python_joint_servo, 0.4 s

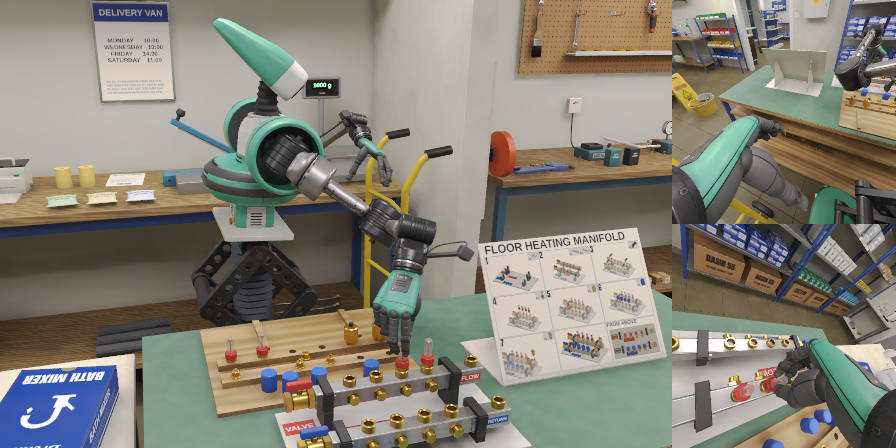R joints 58 24 83 90 -70 -76 25, 123 -765 147, 0 0 -100, -65 -76 0, 6, tips 15 37 125, 24 58 126, 6 57 126, -10 40 61, -20 39 54. L joints 45 45 -33 129 89 -76 27, 336 22 263, -39 -38 -84, -66 75 -3, 96, tips 15 12 123, 21 -106 124, 4 -106 125, -13 -107 122, -28 -104 102. Torso joints 296. Base. Camera -313 -1709 724, 29 90 -31, 95 -30 1
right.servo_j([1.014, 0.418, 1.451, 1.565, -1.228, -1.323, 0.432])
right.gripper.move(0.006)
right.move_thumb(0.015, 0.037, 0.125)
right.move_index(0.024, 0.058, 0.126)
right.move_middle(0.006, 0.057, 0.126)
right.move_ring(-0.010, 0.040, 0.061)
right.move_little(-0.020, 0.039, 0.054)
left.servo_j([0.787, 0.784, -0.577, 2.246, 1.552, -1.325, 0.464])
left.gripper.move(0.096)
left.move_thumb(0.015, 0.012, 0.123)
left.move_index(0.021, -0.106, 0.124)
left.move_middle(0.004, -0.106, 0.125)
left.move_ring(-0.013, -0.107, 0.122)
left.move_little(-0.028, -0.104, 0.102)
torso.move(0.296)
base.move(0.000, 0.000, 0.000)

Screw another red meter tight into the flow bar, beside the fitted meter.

right.servo_j([1.123, 0.686, 1.400, 1.014, -1.605, -1.724, 1.455])
right.gripper.move(0.000)
right.move_thumb(0.016, 0.049, 0.121)
right.move_index(0.022, 0.051, 0.124)
right.move_middle(0.006, 0.049, 0.123)
right.move_ring(-0.010, 0.041, 0.057)
right.move_little(-0.021, 0.040, 0.053)
left.servo_j([0.785, 0.785, -0.575, 2.247, 1.553, -1.324, 0.463])
